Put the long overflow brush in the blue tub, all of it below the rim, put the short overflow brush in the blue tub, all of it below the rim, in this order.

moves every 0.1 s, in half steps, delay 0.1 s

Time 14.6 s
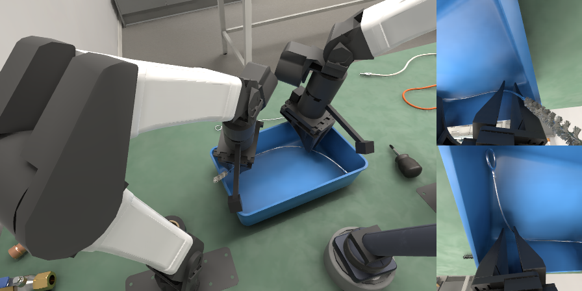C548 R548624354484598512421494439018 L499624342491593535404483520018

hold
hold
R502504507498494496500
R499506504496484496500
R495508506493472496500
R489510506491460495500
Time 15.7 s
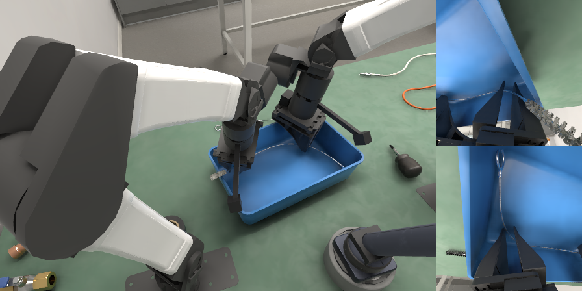C548 R545626356485599504439494421018 L499624342490593535404482520018

R500510497493480496500
hold
R500510497494492497497
R500510497494496497496
R498508496496496499497
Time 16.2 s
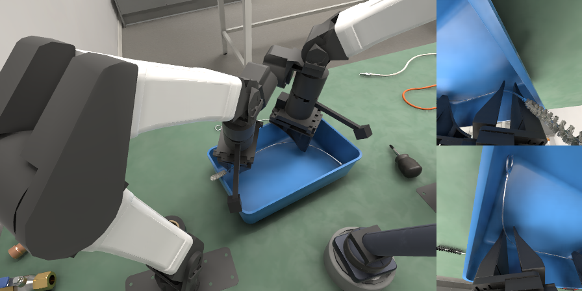C548 R545626356486599501447494416014 L499624341490593535404482520018

hold
R497508497496498499497
hold
R499508499496498499497
hold
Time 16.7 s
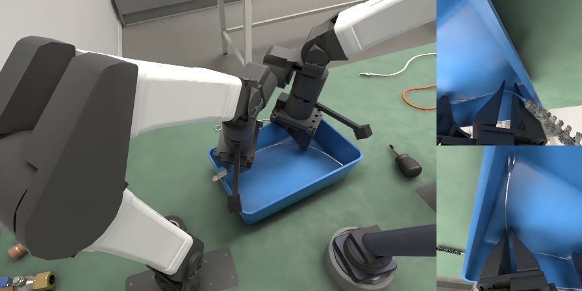C548 R545626356486599501447494415002 L499624341490593534404482520018

hold
hold
L499492501496504502500
L496484499489510500503
L496470496482518499500
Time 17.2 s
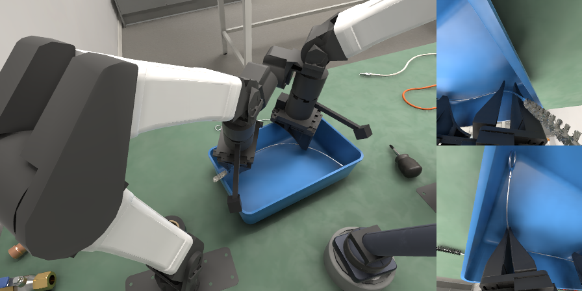C548 R545626356486599501447494416002 L499623341490594534404482521021

L498454493473526497506
L498438485466536496500
L495426476462544494506
L484420461455546496500
L473424447450546498500
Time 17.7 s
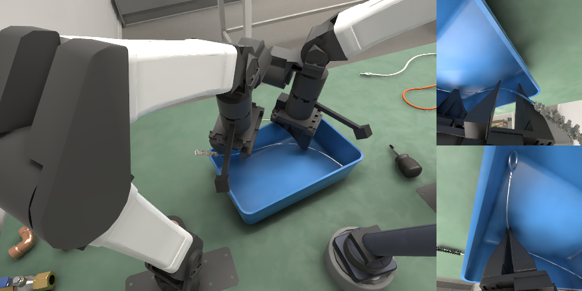C548 R545626356486599501447494415002 L499612343497597524408488537033

L461436428446540502500
L452452417445532503503
L456464418449524505500
L462474429458518504500
L477482451
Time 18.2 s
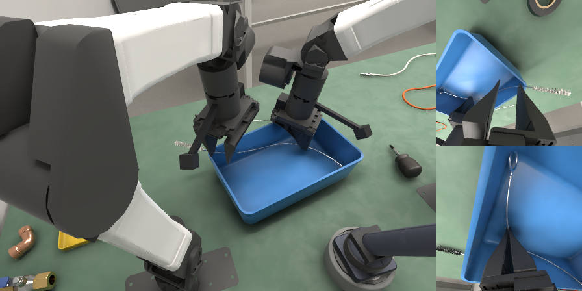C548 R545626356486599501447494415002 L492603333497600500415498553036

hold
hold
hold
L495484506499510501500
L488474516502520504500
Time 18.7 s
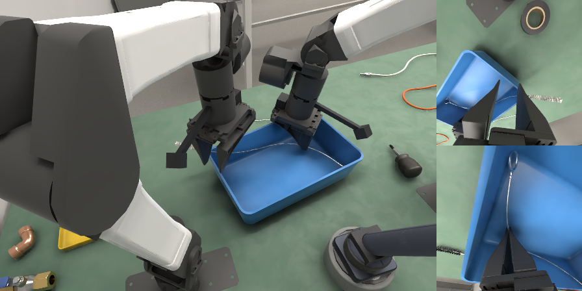C548 R545626356486599501447493415002 L490602329496600493417500556036

L478460529506536505500
L469452539507552507500
L459454547503564511500
L454464550498572514500
L451484550489576517500
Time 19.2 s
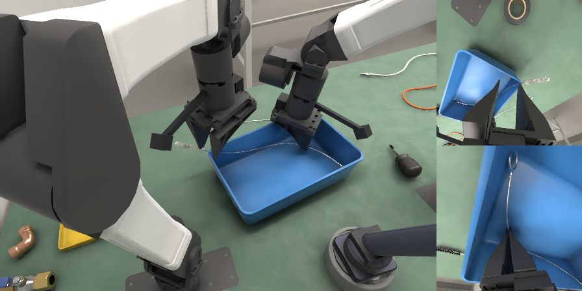C548 R545626356486599501447493415002 L487595336493600499433496574036

R499506499496498499500 L452500548484574520500
L458506543484564520500
L467506538486552517500
hold
L485496522497524509500
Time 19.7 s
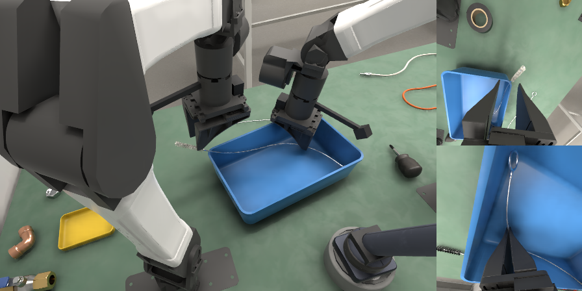C548 R545626356486599501447493415002 L481597342483598495462498592036

hold
hold
L493502510
L492510509500506503500
L489522509503508503500
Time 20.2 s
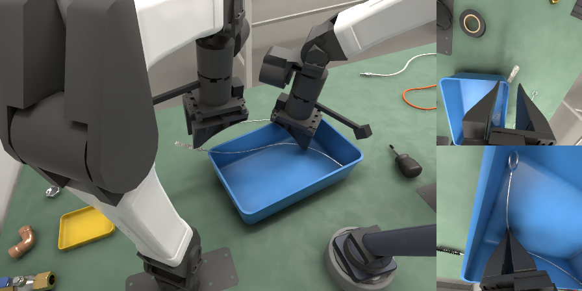C548 R545626356486599501447493415002 L480596343481598495467498594036

L488532508
L485538505
L485536508504506501500
L488528510
L489522512
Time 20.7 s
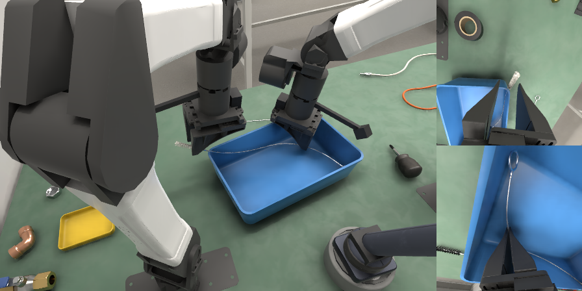C548 R545626356486599501447493415002 L479603342481598494469500595036

hold
L493506510
hold
L495500506504502501497
L494498503504502501496
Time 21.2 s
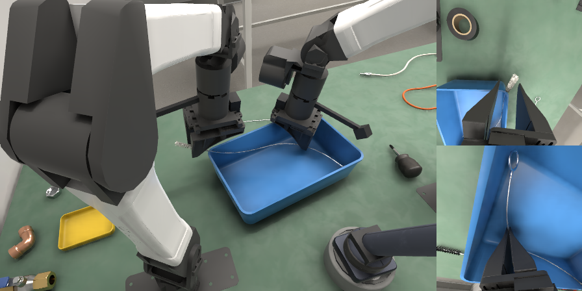C548 R545626356486599501447493415002 L478604343481598496470498595033

L494498503503502503497
hold
L493498502503502503497
hold
L494498503504502501497
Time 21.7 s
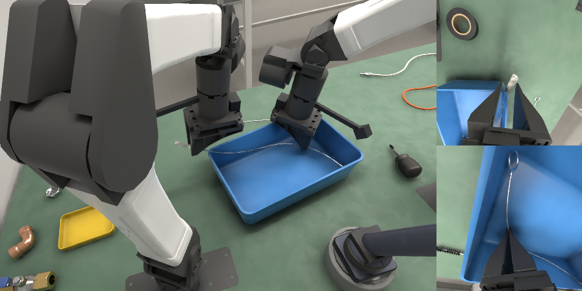C548 R545626356486599501447493415002 L478604343481598496470498595027

hold
L494498503504502501497
hold
L493498502501502501497
hold
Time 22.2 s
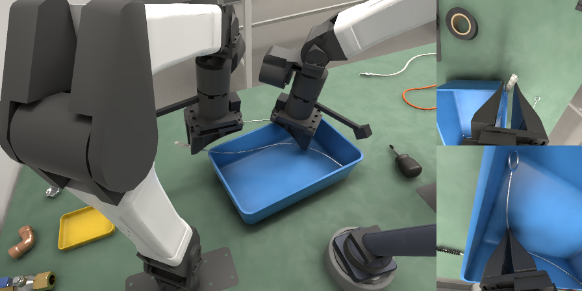C548 R545626356486599501447493415002 L478604343481598496470498596018

L494498500501502501497
hold
L494498500503502503497
hold
L494498500503502503497
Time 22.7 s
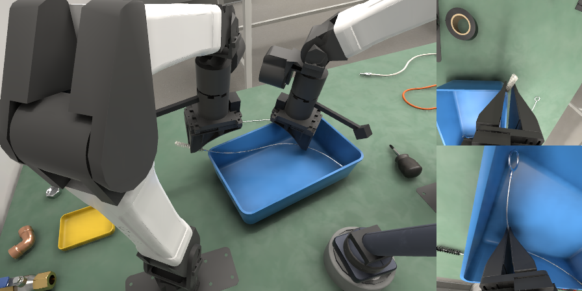C548 R545626356486599501447493415002 L478604343481598496471498596012

hold
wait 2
L501498496503490497500
L508496488503480494500
L516492480505464488500
L526488472508448483500
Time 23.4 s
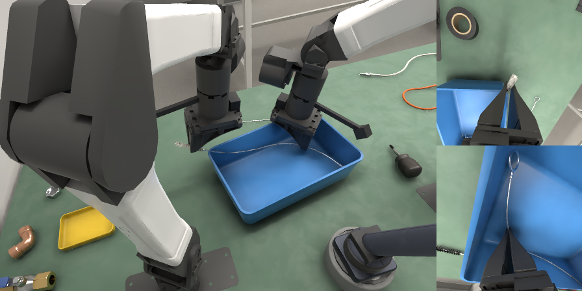C548 R545626356486599501447493415002 L479605343482598495466498594009

L533486468512436478500
L540488466515428475500
L544490467516424474500
L548498469516422474500
L553504470517422475500
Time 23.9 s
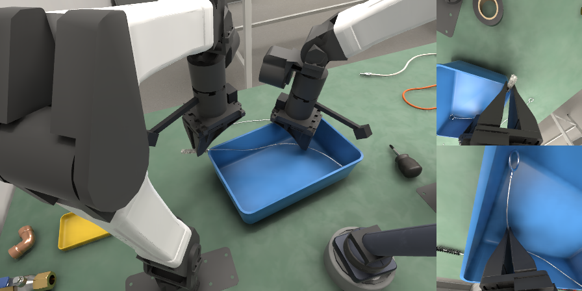C548 R545626356486599501447493415002 L483603337493600498436497576009

L559510475520422478500
L559510484526422483500
L558510491531420488500
L557512498532420489500
L554512504535418492500
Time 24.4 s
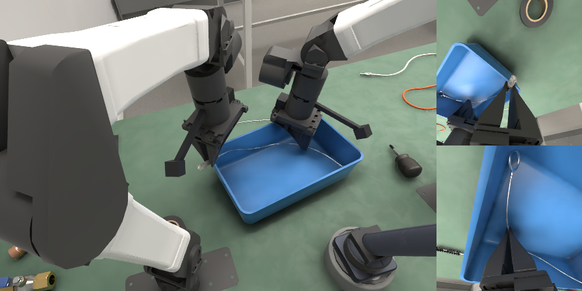C548 R545626356486599501447493415002 L490604331498600506411496545009

L550516508537416493500
L548522510537416496500
L544528511537416499500
L540534513537418501500
L533532517533428503500
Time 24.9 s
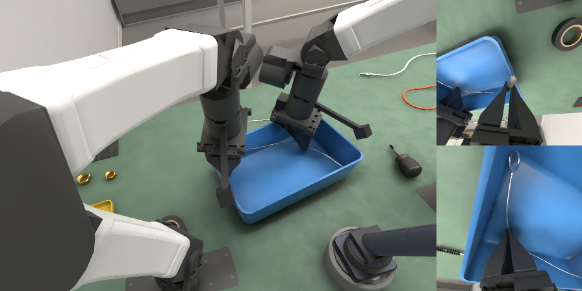C548 R545626356486599501447493415002 L497608327492598518401491505009

L525526520528442502500
L517516526524456501500
L511510526
hold
L506506522
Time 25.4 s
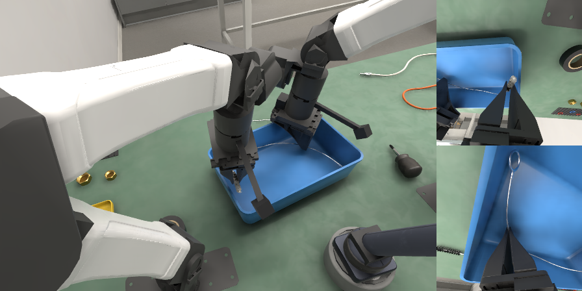C548 R545626356486599501447493415002 L500611327485596523402490481009

hold
hold
L505520518504494504500
L508534521502492507500
L509550519498492511500
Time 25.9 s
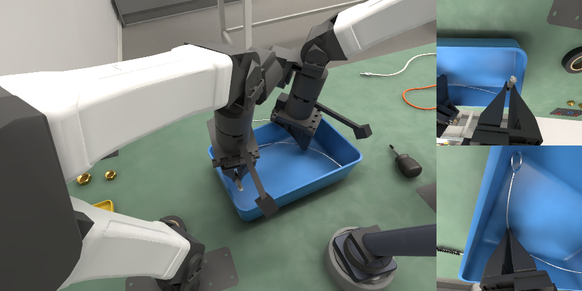C548 R545626356486599501447493415002 L500612328484596523403489479009

L513558515498494511500
L516558512497496509500
L519556509495496506500
L516552509493498502500
L513548509490498499500
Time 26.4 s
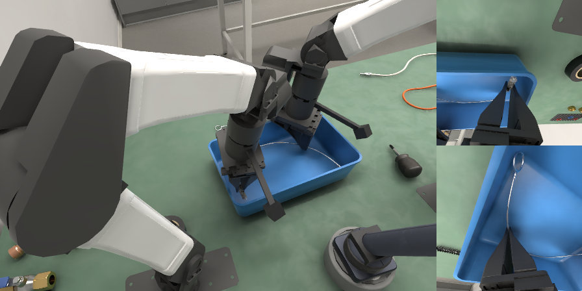C548 R545626356486599501447493415002 L501621327476596515404479479009

L512546508490500496500
L512544505488502495500
L510538504490504496497
L510532504
L511526502494502495500
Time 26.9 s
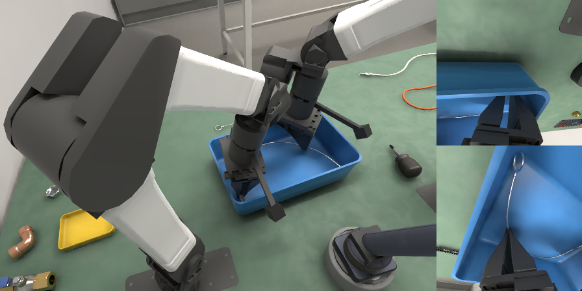C548 R545626356486599501447493415002 L501626328475596509405477481009

L511526502496502493508
hold
hold
hold
hold
R499508499496498499516
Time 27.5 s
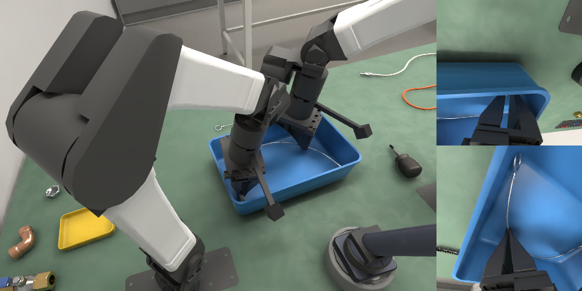C548 R545626356486599501447493415002 L501626328475597508404477482009

hold
hold
R500508500
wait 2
R499492504500498503500
R497474506502496507506
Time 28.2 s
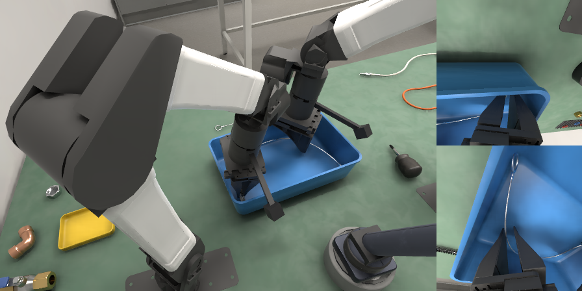C548 R545626355486599500447492415018 L501626328475597508404477482009

R500454508503492511500
R506434511506486514500
R512416511506476517500
R519408512508466515503
R527412512508452512500
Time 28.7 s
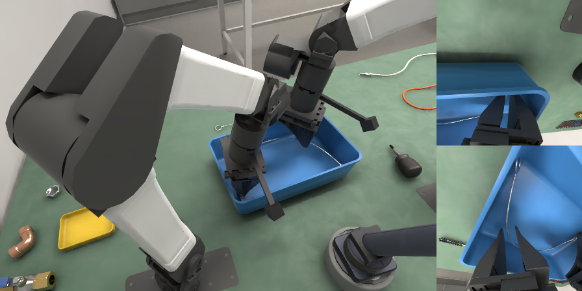C548 R546618357480598501454492411027 L501626328476597508404477482009

R536418511507444510500
R540424510506438508500
R539430508504438507500
R530438506504446507500
R520450502503456506500
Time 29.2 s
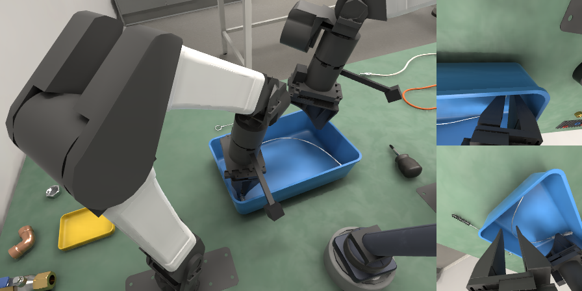C548 R552607359476597499482495402027 L501626328476597508404477482009

R513464501
hold
hold
hold
R499482501 L508524500497500497513
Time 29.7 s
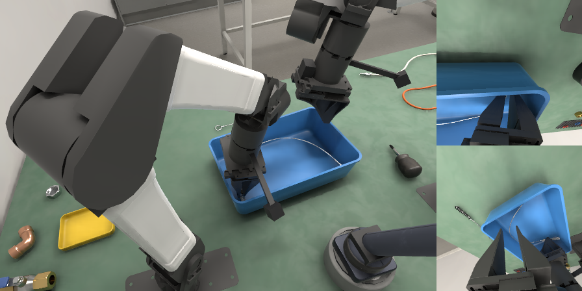C548 R554604359477597496494495400027 L501626328476597508404477482009

hold
hold
hold
hold
hold
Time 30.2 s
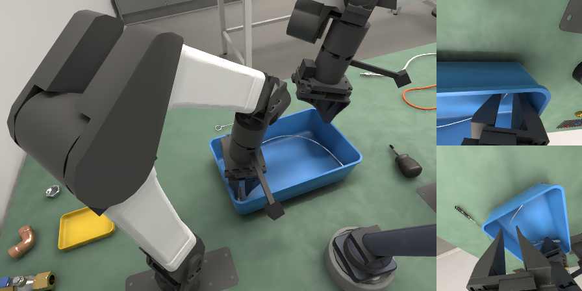C548 R554604359477597496495495400027 L502626328476597508404477483021

hold
hold
hold
hold
L506522503
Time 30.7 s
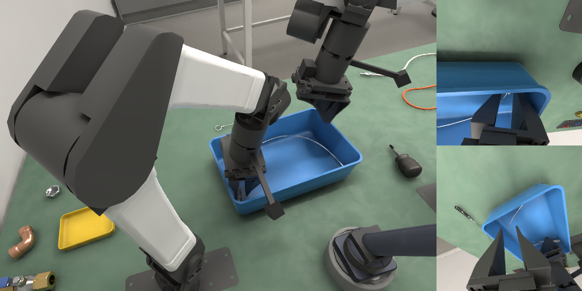C548 R554604359477597496495495400027 L502626328476597508404477483021

L506516505497500500504
L502508510497504503500
L498502514496508507506
L495492514495512509500
L494480516495514509500
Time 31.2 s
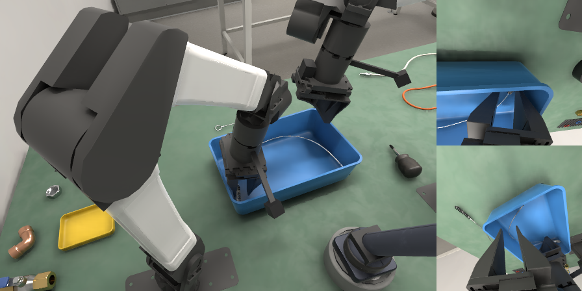C548 R554604359477597496495495400027 L502625329474596506404475485028

R496482504500496506500 L498458517499518501500
R495482509 L502434521503522494500
R493482513500494503500 L505412527504532484500
R494486519499492501500 L504396534506544476500
R494488521499490499500 L501390540507558469500
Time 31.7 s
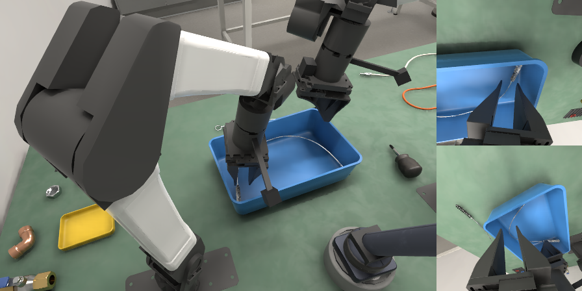C548 R554603360476597497496496400027 L503616333479597511402480496028

R497496524497490497500 L497396541507570469500
R497498527498488496500 L495416547502580472500
R496496534497486497500 L496438557498588479500
R490494543500484500500 L501460578498592482500
R484496553499482501500 L508478597499596486500
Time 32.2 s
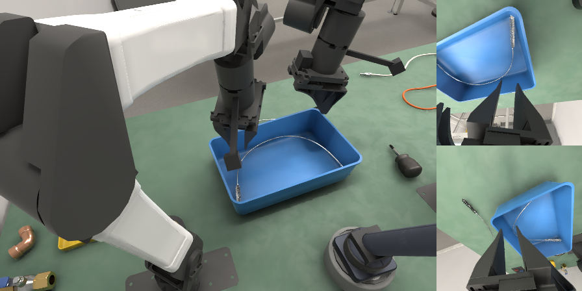C548 R552602365477597496501496400027 L502600344501598520405495532028

R482500557500480503500 L510492607500596492500
R482502560499480501500 L510500613501598493500
R481502562500478503500 L510500619503598491500
R481502562500478503500 L510502621504598490497
R477510560500478506500 L510510619504594490500
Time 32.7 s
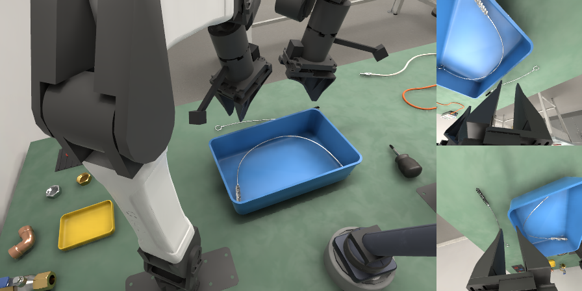C548 R549601376476597496509498400027 L503599364514598516432498573025

R475524559500480506500 L511526609501590490500
R478556548497480503500 L513552594501582493500
R482586537496482502500 L516580583501572493500
R483604530 L512602560498560493500
R485612522497488503500 L510610545498546493500
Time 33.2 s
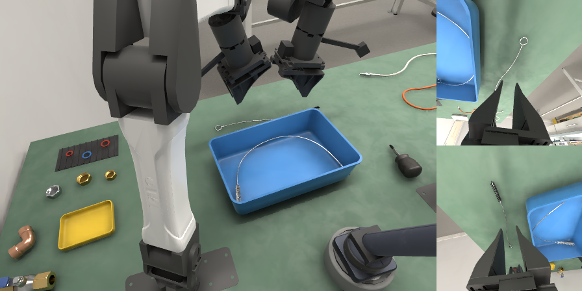C548 R546609385476597494518498402027 L504608381522597508468500595025

R489606515 L507602534501532493500
R488588513 L506590520
R486566515 L505572513
R486548512 L508552512
R490536510 L506536514
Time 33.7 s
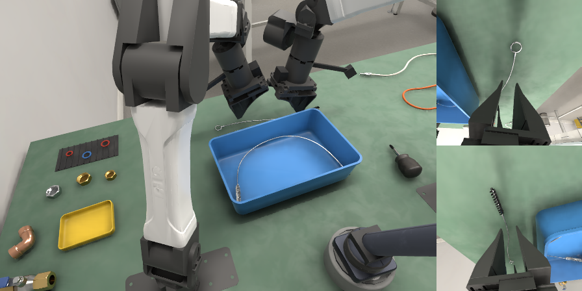C548 R546623386476597492521497402027 L505621384525597504481501598025

R495528506
R499524501499498501500 L504522507500504497500
hold
R503520500 L501520499
L503520497
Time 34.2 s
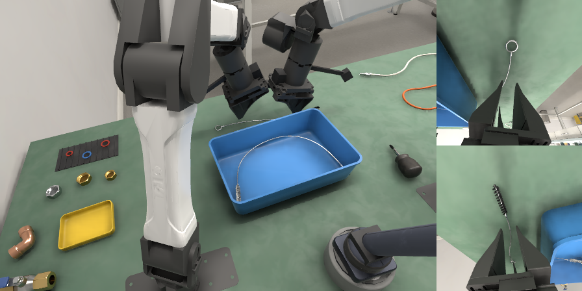C548 R545624387474596494521499402027 L505622385525597506482499598025

R501522499 L505526494
R500528497497498500500 L510536490494502497500
R500542497 L510548490
R501552496 L508556491
R503556494 L508558494
R501550496 L507552496497502497500
